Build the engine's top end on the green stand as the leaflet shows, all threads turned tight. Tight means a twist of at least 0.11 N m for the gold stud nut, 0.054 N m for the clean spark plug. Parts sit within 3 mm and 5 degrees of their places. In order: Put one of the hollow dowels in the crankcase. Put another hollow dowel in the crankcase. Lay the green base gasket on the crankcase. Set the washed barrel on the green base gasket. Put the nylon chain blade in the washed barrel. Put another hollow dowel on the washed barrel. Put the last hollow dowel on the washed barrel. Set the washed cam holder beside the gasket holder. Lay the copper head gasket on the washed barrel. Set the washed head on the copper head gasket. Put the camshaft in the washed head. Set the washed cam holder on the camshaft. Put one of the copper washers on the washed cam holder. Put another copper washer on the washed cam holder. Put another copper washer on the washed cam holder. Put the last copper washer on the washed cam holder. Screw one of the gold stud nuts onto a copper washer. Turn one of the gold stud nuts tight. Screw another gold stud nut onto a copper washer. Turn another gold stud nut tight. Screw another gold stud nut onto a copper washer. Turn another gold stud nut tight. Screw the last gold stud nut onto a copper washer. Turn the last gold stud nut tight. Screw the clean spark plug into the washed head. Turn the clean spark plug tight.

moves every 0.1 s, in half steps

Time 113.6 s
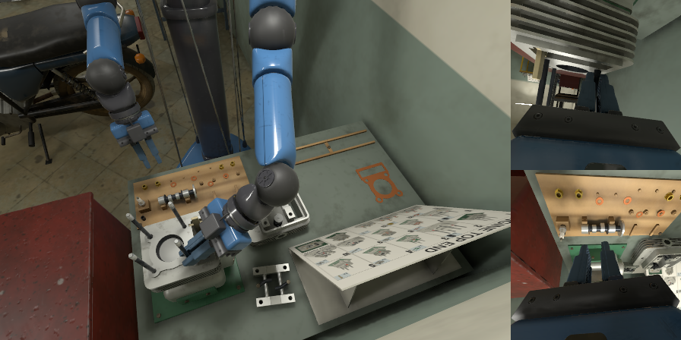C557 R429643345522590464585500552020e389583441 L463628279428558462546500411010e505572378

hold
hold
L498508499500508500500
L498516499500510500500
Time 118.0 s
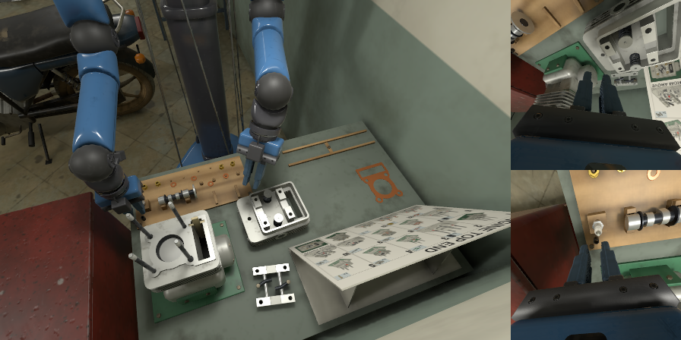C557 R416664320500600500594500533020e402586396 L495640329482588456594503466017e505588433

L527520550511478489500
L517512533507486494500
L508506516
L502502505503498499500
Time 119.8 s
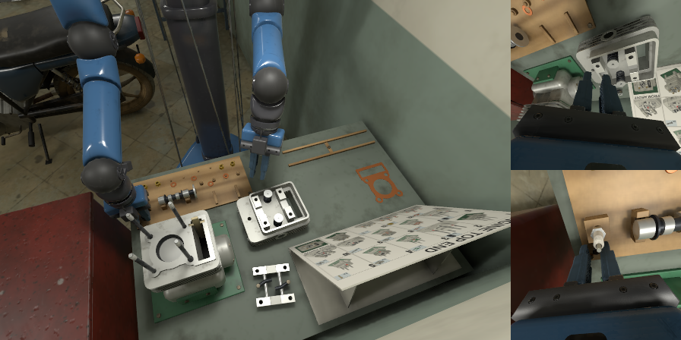C557 R416674319500600500594500533020e403585392 L499643335489591460597500475017e505588439

hold
hold
hold
hold
hold
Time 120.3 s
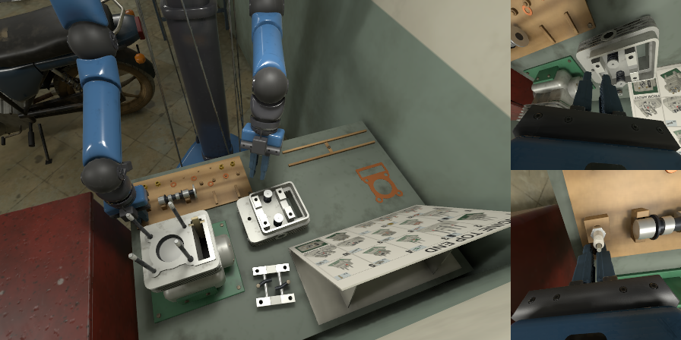C557 R416674319500600500594500533010e403585392 L499643335489591460597500475017e505588439

R499486502
R502472501
R511470500
R523472496500504500500
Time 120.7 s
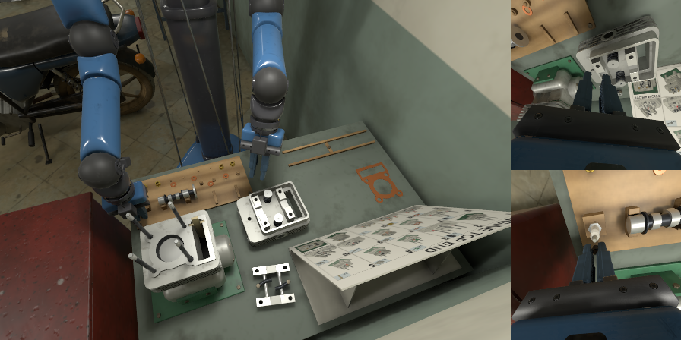C557 R418669319500600500594500533010e403585394 L499643335489591460597500475017e505588439

R545480495499508502500
R570490492497512501500
R587498492498514499500
R596502498500514500500
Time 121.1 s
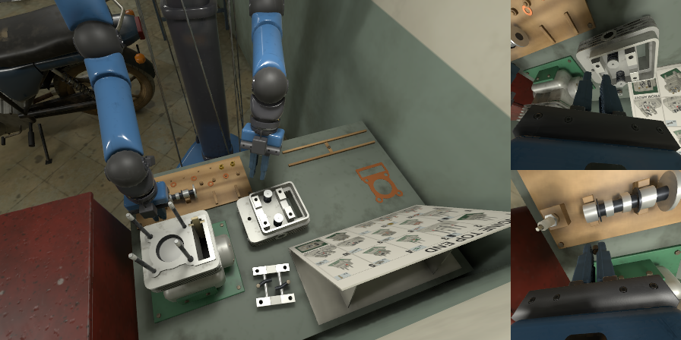C557 R434667318499600499597501524010e407584391 L499643335490591460597500475017e505588439

R598506503501516498500
R595508511501516498500
R591510520503514499500
R586510526503514499500
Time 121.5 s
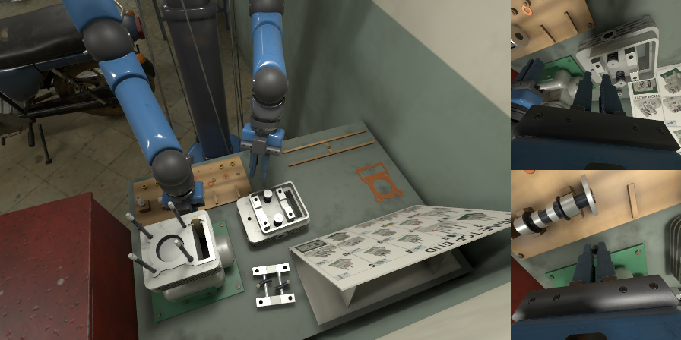C557 R455669321499600500599501512010e416581385 L499643335490591460597500475017e505588439

R568510523501510498500
R545512516499506497500
R522522509
R507528503
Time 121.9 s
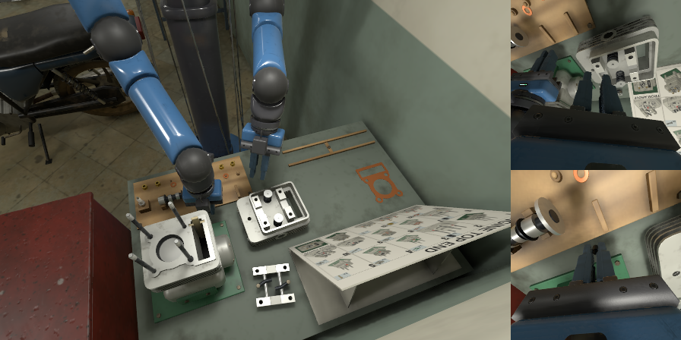C557 R464672324500600500600500508010e421579383 L499643335489591460597500475017e505588439

R500524500
R498514499
hold
R500502500
